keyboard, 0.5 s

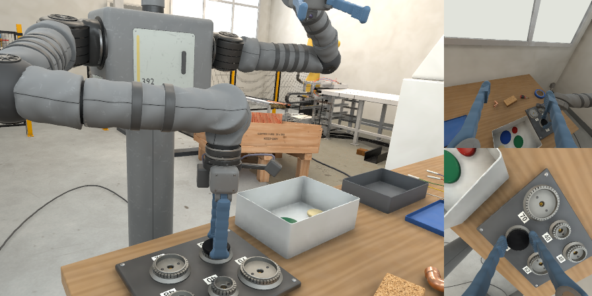R 12 345 563, 0 100 0, 10 0 -99, 52. L 232 -97 752, 15 34 -93, -99 3 -15, 124. Camera 388, 2 27 96, 100 -6 0

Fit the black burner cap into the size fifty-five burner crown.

R> r1 z20
